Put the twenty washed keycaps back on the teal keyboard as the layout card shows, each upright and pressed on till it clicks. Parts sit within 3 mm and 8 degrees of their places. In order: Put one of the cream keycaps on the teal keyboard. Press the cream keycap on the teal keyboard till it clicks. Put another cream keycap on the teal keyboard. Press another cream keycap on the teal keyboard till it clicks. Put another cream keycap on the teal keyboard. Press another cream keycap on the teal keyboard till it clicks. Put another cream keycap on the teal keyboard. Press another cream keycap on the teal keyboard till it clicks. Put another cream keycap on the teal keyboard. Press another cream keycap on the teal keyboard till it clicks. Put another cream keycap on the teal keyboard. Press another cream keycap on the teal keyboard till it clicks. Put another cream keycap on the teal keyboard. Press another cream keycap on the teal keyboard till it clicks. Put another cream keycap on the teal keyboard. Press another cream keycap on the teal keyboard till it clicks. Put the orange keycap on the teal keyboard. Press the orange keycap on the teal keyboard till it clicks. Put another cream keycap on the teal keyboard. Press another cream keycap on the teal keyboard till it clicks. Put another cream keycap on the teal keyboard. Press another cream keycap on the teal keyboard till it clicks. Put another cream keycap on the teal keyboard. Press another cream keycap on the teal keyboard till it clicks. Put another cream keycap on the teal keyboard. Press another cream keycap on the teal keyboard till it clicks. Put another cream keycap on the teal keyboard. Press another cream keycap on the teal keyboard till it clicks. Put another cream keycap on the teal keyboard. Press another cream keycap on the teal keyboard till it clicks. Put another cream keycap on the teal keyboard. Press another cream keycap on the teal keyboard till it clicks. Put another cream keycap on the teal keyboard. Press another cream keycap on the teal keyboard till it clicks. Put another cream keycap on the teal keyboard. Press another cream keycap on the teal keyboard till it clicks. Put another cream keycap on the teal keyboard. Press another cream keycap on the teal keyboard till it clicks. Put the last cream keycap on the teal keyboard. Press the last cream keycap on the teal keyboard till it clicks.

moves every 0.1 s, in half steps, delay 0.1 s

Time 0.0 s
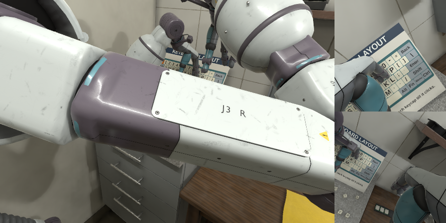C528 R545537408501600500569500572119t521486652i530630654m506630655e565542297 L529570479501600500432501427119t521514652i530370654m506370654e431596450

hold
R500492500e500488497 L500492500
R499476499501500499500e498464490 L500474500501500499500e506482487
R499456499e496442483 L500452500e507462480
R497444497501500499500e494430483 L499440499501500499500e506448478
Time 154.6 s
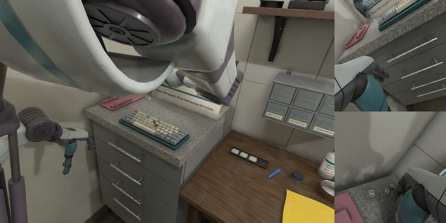C528 R485606519503599515512484598009t524537633i526580635m509554593e548549388 L422638400499600503464503407119t522514652i530370654m506370654e337585287

R549502464e551504465
R544500467m499500500e545502468
R537500471e538500473
R529500480
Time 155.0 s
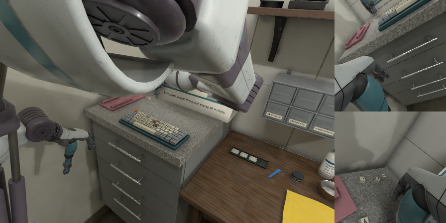C528 R496607511503599515512484598009t524537633i526580635m508554593e558550381 L422638400499600503464503407119t522514652i530370654m506370654e337585287

R521500486
R508500494
R500500497
R481496494m501500500
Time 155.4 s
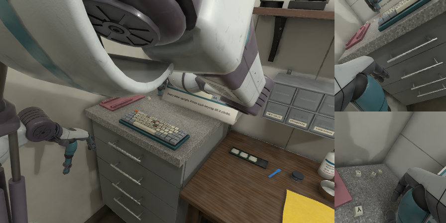C528 R498607509503599515512485598009t524538633i526580635m508554593e560550379 L422638400499600503464503407119t522514652i530370654m506370654e337585287

R461490489
R457488488
R464490489
R480494495
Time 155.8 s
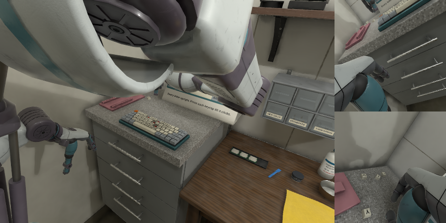C528 R491605507503599515512485598009t524538633i526580635m509554593e558551380 L422638400499600503464503407119t522514652i530370654m506370654e337585287

hold
hold
hold
hold
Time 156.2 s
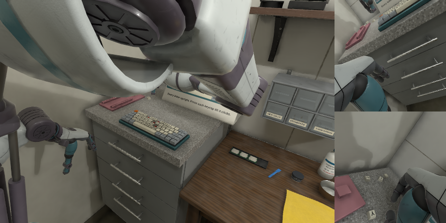C528 R490604506503599515512485598009t524538633i526580635m509555593e557551380 L422638400499600503464503407119t522514652i530370654m506370654e337585287

hold
R501500499
R501498499
hold
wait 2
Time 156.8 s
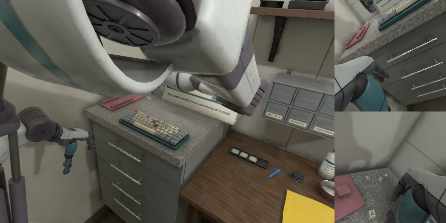C528 R490604506503599515512485598009t524538633i526580635m509554593e557551380 L422638400499600503464503407119t522514652i530370654m506370654e337585287

R493490526
R485482559e464478540
R476486589501498499500e439470558
R471498606e420472565
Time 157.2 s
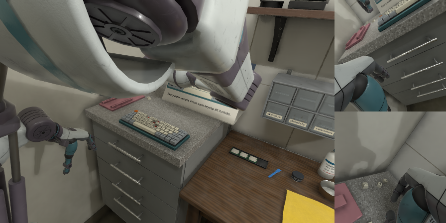C528 R487601517503599515511485598009t524538633i526580635m509554593e550547388 L422638400499600503464503407119t522514652i530370654m506370654e337585287

R471506603503498500500e412476561
R476506589
R483506563
R488512540
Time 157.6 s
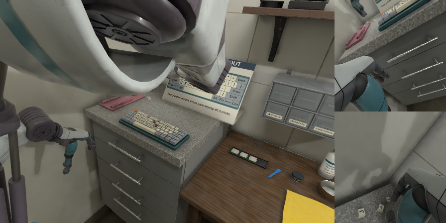C528 R482602537503599515510485598009t524538633i526580635m509554593e531542400 L422638400499600503464503407119t522514652i530370654m506370654e337585287

R495510520
R499502507
hold
hold
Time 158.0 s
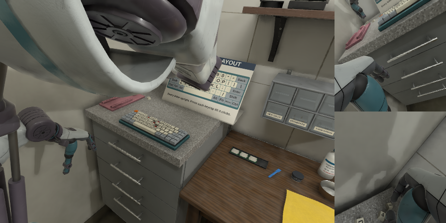C528 R481604539503599516510484598009t524538633i526580635m509554593e528542401 L422638400499600503464503407119t522514652i530370654m506370654e337585287

R500536500
R500568500t500501500i500498500
R499562499t500504500i501495500
R499526501503500500500
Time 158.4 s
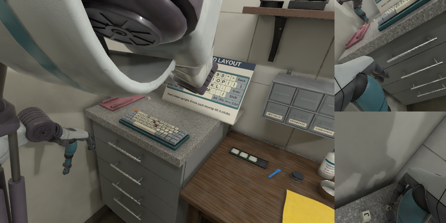C528 R481614539503599516510484598007t524539633i526578635m509554593e524546400 L422638400499600503464502407119t522514652i530370654m506370654e337585287

R501506501t500504500i501495500
Rt500503500i501495500
Rt500499500i499500500
Rt500498499i500500499m500500499
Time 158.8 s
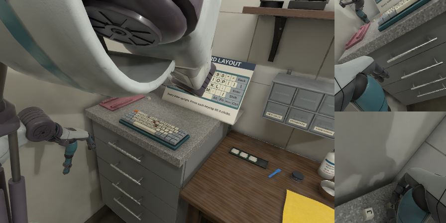C528 R481614539503598517510483598003t524541634i527574636m509554593e524546400 L422638400499600503464503407119t522514652i530370654m506370654e337585287

Rm500500498
Rt500501500i500498500
Rt500501500m500500498
hold
R500496500
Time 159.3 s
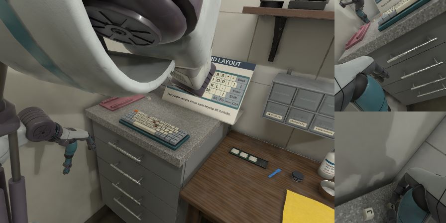C528 R481615539503599517510483598003t524540633i527573636m509555590e524546400 L422638400499600503464503407119t522514652i530370654m506370654e337585287

R500480500e510486504
R501458496e524482503
R504442469500506500500e550492486
R504448433499512501500e571508470
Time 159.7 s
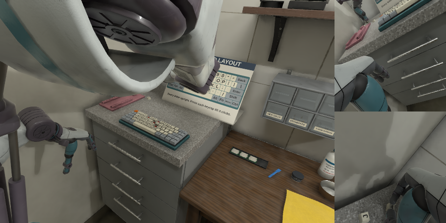C528 R481607537503598517512483598003t524540633i527573636m509555590e530544399 L422638400499600503464502407119t522514652i530370654m506370654e337585287

R508466399500516500500e583524453
R509486374499520499500e581536441
R509502362497522500500e572544436
R507500364497524500500e561540436
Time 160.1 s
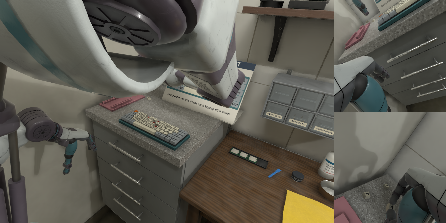C528 R483602511505598518526482595003t524540633i527573636m509555590e548552386 L422638400499600503464503407119t522514652i530370654m506370654e337585287

R507502364497524500500e549536439
R509500362497524500500e542532441
R509502362496524499500e537532442
R509502362496522499500e528532445
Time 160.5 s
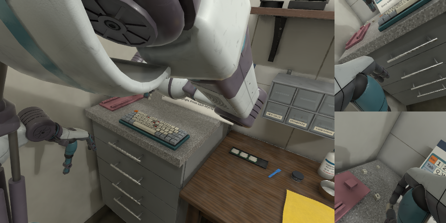C528 R485602481507598517542482589003t524540633i527573636m509555590e559559372 L422638400499600503464503407119t522514652i530370654m506370654e337585287

R509502362496522499500e526532445
R509502365496524499500e520532448
R505502378496522499500e512530454
R506504395497518497500i500499499e508526461
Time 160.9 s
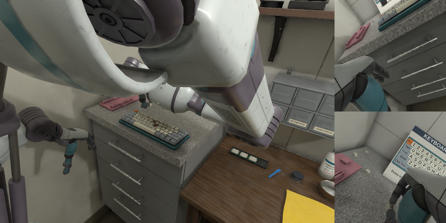C528 R487602452509598516557482581003t524540633i527573636m509555590e564567359 L422638400499600503464503407119t522514652i530370654m506370654e337585287

R505508423497514497500e504518471
R502514450496510499500
R500508476
hold
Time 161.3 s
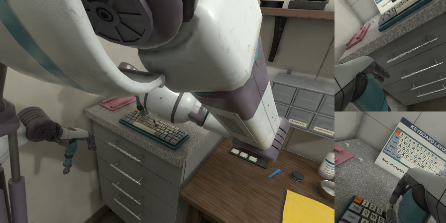C528 R488604440510598514562483576003t524540633i527573635m509555590e565570354 L422638400499600503464503407119t522514652i530370654m506370654e337585287

hold
hold
R499510501499504499500
R497518500499506499500t500499500i500499500
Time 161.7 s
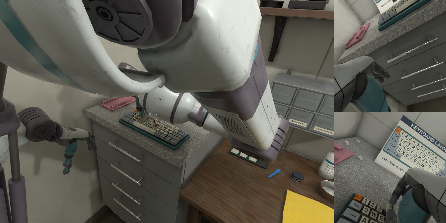C528 R488605440511599513563483576003t524540633i527573635m509555590e564570354 L422638400499600503464503407119t522514652i530370654m506370654e337585287

R497516500i500501500
R500508500t500499500
R501504501t500499500i500502500
Rt500498500i500502500
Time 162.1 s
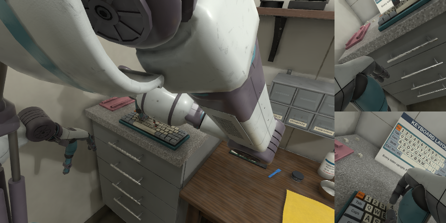C528 R488607440511599513564483575005t524539633i527574635m509555590e563571354 L422638400499600503464503407119t522514652i530370654m506370654e337585287

R500502500t500496500i499505500m500500501
hold
hold
Rt500497501
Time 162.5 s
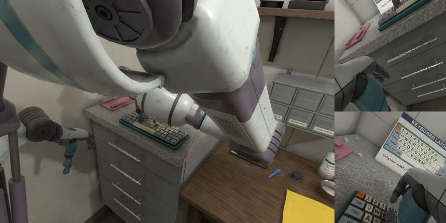C528 R488607440511599513564483575010t524537632i526579635m509555591e563571354 L422638400499600503464503407119t522514652i530370654m506370654e337585287

R499500499499500501500
R494494492488500511500
R491490483476500521500
R489492482472500525500t500500501e501502496
R491498483473500524500t500502500m500500501e501502496
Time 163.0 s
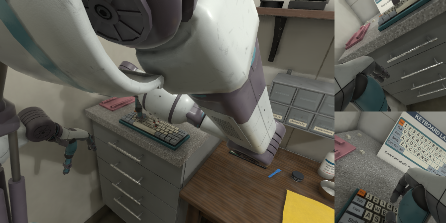C528 R485606437498600498565503576012t524534633i526579635m509555591e563572353 L422638400499600503464503407119t522514652i530370654m506370654e337585287

R495506490484500515500t500503500
R498512496493500505500m500500501
R500514500
R499516499i500501501
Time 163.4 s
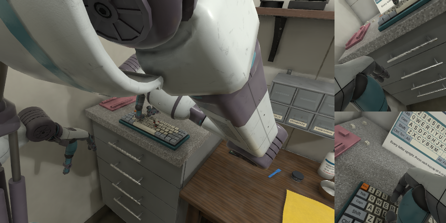C528 R484607435492599490565512575009t524537633i526578634m509554592e563573352 L422638400499600503464503407119t522514652i530370654m506370654e337585287

R499516499
hold
Ri499503503
hold
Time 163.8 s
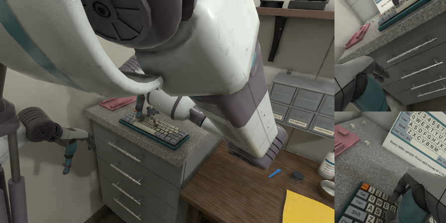C528 R485608435492599491565512575008t524537633i527577633m509554592e563573352 L422638400499600503464502407119t522514652i530370654m506370654e337585287

R497510497i499504504
R497494497
R497478503497500500500i499504505
R500468533500504500500
R500466565503508497500i500499499m500500501e478480551
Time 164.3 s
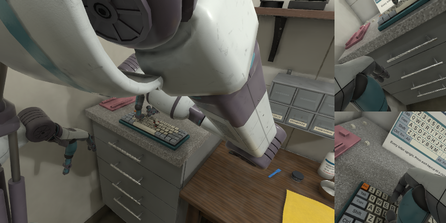C528 R484605436492599491565512575010t524537633i526582638m509554592e561572355 L422638400499600503464503407119t522514652i530370654m506370654e337585287

R496482599504512496500e461478567
R495496625504516496500i500498498e446478575
R494502635505516494500i500499499e437478578
R494502635507516493500e435474578
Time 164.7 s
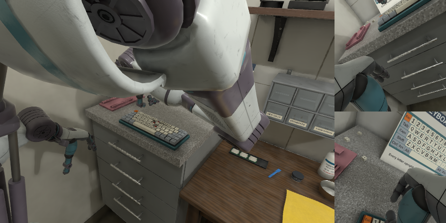C528 R484601459494600494573509568010t524537633i526580636m509554593e551567371 L422638400499600503464503407119t522514652i530370654m506370654e337585287

R494502635508516494500e430470577
R494500632508516494500e426464573
R496504621508516494500e428466564
R495510604508512494500e433470553
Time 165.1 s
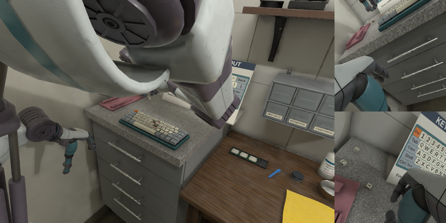C528 R483601488498600497581504559009t524537633i526580636m509554593e534560387 L422638400499600503464503407119t522514652i530370654m506370654e337585287

R497516575507508495500e448480537
R498512550507506495500e464486522
R501512523
hold
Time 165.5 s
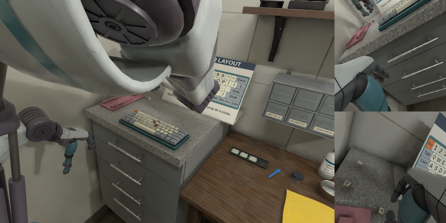C528 R482604503501600499584500554009t524537633i526580636m509554593e525556393 L422638400499600503464503407119t522514652i530370654m506370654e337585287

hold
hold
hold
hold
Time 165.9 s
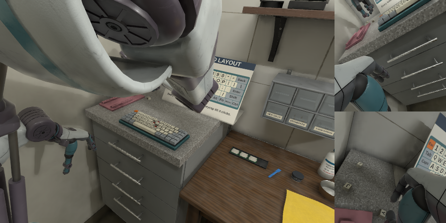C528 R483604503501600501584499554009t524537633i526580636m509554593e526556393 L422638400499600503464503407119t522514652i530370654m506370654e337585287

R499536501
R499566501t500501500i500498500
R499558499t500504500i501494500
R499526499
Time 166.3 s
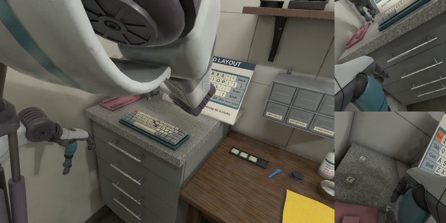C528 R482614504501600500584499554007t524538634i526578636m509554593e523560392 L422638400499600503464502407119t522514652i530370654m506370654e337585287

R500508500t500504500i501494500
Rt500503500i501494500
Rt500498499i500499499
Rm500500498
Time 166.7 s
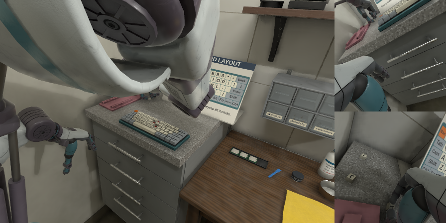C528 R482615504501600501584499554003t524540634i527573636m509554593e523560391 L422638400499600503464503407119t522514652i530370654m506370654e337585287

hold
Rt500501500i500499500m500500498
hold
Rm500500499
R500498500
R500480500
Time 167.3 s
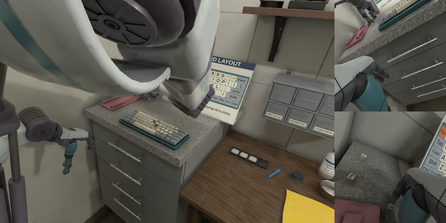C528 R482615504501600501584499554004t524540633i527573635m509555591e523560391 L422638400499600503464503407119t522514652i530370654m506370654e337585287

R501458496500496500500e520486505
R504446474500480500500i500498500e557490487
R510452444500460500500e593500463
R517472413499438501500t500501500e626508433
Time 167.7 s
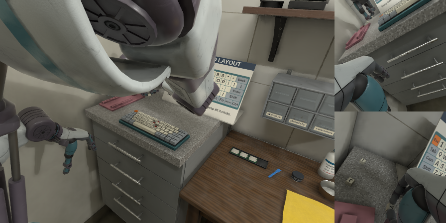C528 R483606500501600501578498563003t524540633i527572636m509555590e535559388 L422638400499600503464503407119t522514652i530370654m506370654e337585287

R522488393499422501500i500499499e644506409
R522500383497414503500e646498398
R520502380496412502500e641482395
R518502379497412503500e629466396
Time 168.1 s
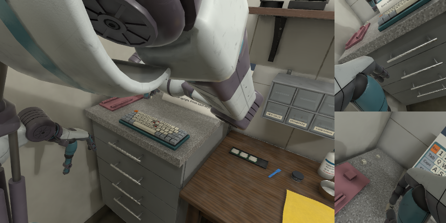C528 R487604477502600502530498595003t524540633i527572636m509555590e565558368 L422638400499600503464503407119t522514652i530370654m506370654e337585287

R518502379497410503500e620452398
R520500380497410503500e609442404
R520500380496412504500e593434415
R519500390496420504500e574432430
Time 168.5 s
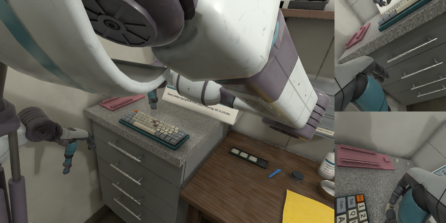C528 R490604451503600503464499593003t524540633i527572636m509555590e589546347 L422638400499600503464503407119t522514652i530370654m506370654e337585287

R517500407496430504500
R511506431496448504500
R508512456497466503500
R503508479496482502500
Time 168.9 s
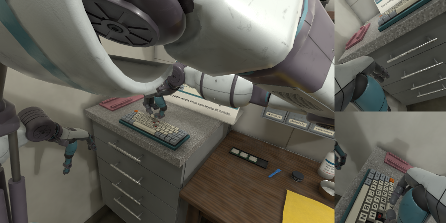C528 R493605433501600503426499568003t524540633i527572636m509555590e597537338 L422638400499600503464503407119t522514652i530370654m506370654e337585287

R503504494496494502500
hold
hold
R501510499
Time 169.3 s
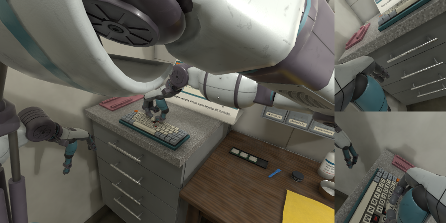C528 R494605431501600502423499564003t524540633i527572636m509555590e597536338 L422638400499600503464503407119t522514652i530370654m506370654e337585287

R501518499
R499516499t500499500i500501500
R499508501
Rt500498500i500502500
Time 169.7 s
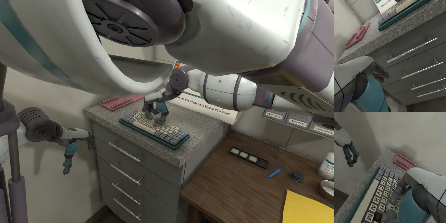C528 R494608431500600501423500564004t524539633i527572635m509555590e597538338 L422638400499600503464503407119t522514652i530370654m506370654e337585287

hold
Rt500497500i499504501
R500502500t500495500i499506501
Rt500495500i499507501
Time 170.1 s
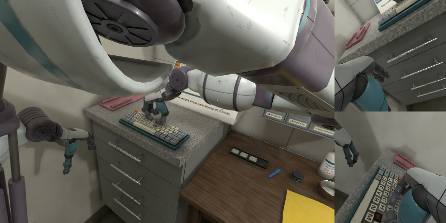C528 R494608431500600501423500564007t524537633i527573635m509555590e597538338 L422638400499600503464503407119t522514652i530370654m506370654e337585287

Rt500496500i499506501
R501500499499500499500t500499500i499505501
R510494495495500493500t500501500i499504502
R517488491491500489500t500502500
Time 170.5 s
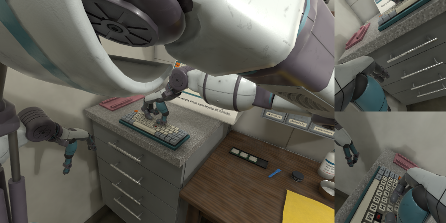C528 R494608430501600500423501564013t524533633i526579635m509555590e597537338 L422638400499600503464503407119t522514652i530370654m506370654e337585287

R521490489488500486500t500503500i500500501
R519498488488500486500t500503500i500499499m500500501
R512506492492500490500i500498499m500500502
R504512498
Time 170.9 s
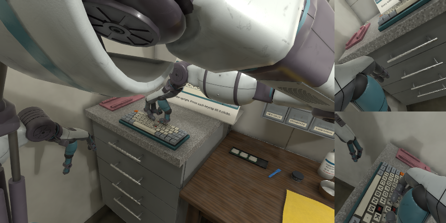C528 R499607428510599493424512564011t524536633i526580636m509554591e597534341 L422638400499600503464503407119t522514652i530370654m506370654e337585287

R500514500i500499500
R501518499
R503518497
hold
